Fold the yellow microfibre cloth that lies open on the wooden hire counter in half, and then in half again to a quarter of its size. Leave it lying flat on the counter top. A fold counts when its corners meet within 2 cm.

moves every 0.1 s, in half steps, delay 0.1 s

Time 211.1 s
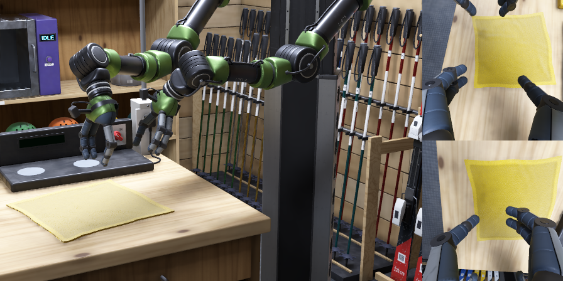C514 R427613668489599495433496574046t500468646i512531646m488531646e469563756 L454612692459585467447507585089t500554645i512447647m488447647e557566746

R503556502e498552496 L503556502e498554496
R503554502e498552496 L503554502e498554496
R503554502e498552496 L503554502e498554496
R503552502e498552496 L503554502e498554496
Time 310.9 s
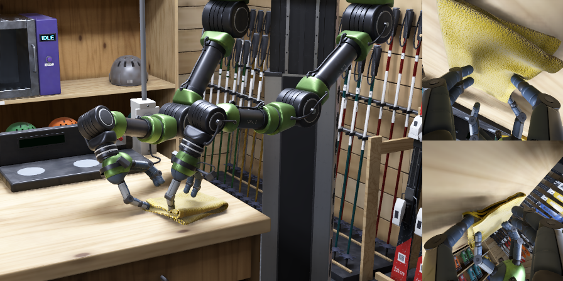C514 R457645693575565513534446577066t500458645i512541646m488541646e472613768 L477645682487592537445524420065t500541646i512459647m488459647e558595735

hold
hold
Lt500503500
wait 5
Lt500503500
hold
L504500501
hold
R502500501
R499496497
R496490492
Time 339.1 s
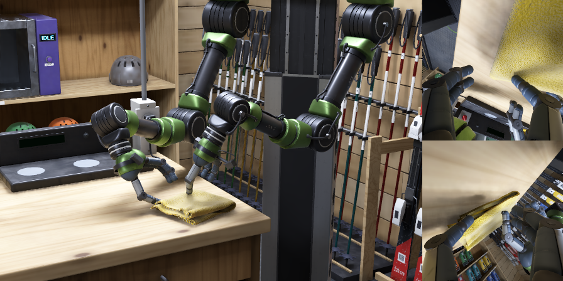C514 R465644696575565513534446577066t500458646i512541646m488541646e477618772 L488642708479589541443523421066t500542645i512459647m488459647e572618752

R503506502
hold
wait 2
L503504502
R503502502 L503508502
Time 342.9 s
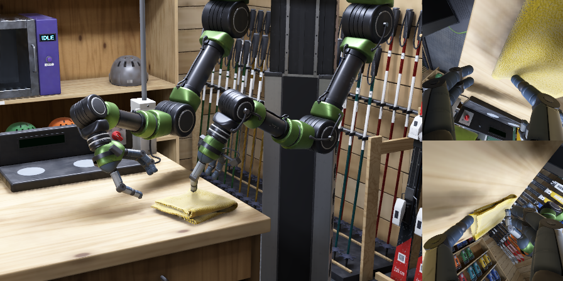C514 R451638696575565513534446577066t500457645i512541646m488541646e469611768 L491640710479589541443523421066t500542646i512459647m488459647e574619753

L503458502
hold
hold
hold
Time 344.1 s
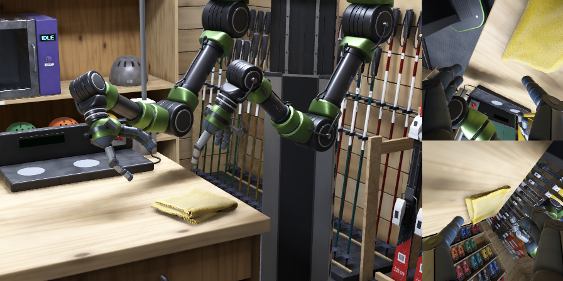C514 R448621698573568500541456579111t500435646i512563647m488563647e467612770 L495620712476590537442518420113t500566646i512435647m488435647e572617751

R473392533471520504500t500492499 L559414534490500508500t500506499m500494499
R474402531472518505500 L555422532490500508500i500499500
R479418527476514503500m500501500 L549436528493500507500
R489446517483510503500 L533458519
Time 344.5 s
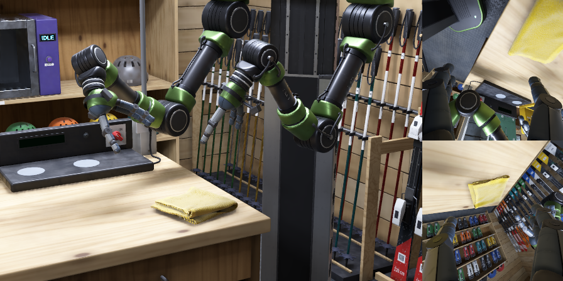C514 R444605702570569481551470580126t500425646i512574647m488574647e464612774 L504606717471590532442510419126t500575645i512426647m488426647e573618751

R496470509 L519478511
R501488503497502501500
hold
hold
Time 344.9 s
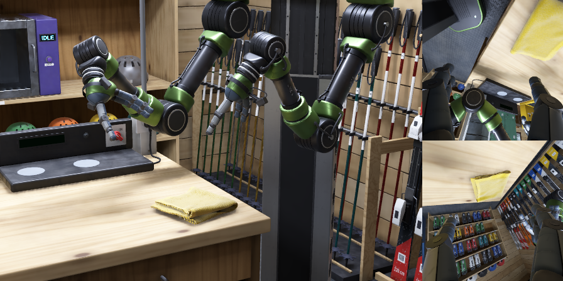C514 R442600703568569475554475580126t500425646i512574647m488574647e463613776 L507603719470590531442509419126t500575645i512426647m488426646e574618751

hold
hold
hold
hold
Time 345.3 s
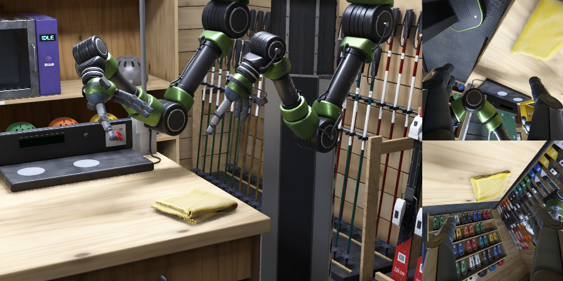C514 R442600703569569476554474580126t500425646i512574647m488574647e462612776 L507603719470590531442509419126t500575645i512426647m488426646e574618751

hold
hold
hold
hold
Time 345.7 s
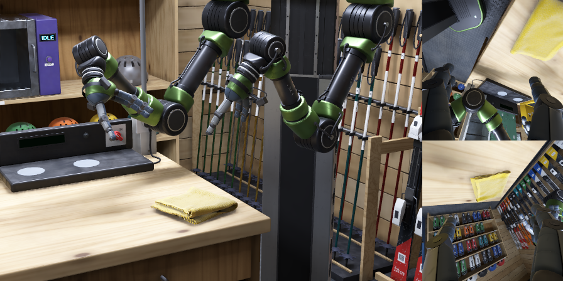C514 R442600703569569476554474580126t500425646i512574647m488574647e462612776 L507603719470590531442509419126t500575645i512426647m488426646e574618751

done
